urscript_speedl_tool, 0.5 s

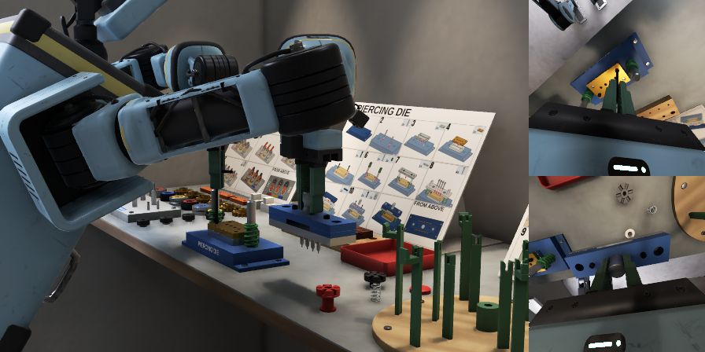R 73 241 1268, 1 100 0, 51 0 -86, 24. L -91 248 1529, 0 100 0, 32 0 95, 4. Base. Camera 384, 0 15 99, 100 0 0

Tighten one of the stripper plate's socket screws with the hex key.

speedl(in_tool([0.000, 0.000, 0.000, 0.00, 0.00, 0.00]), a=5) # right
rq_move(254) # right
speedl(in_tool([0.001, 0.003, 0.014, 0.00, 0.00, -1.31]), a=5) # left
rq_move(254) # left
set_base([0.000, 0.000, 0.000])
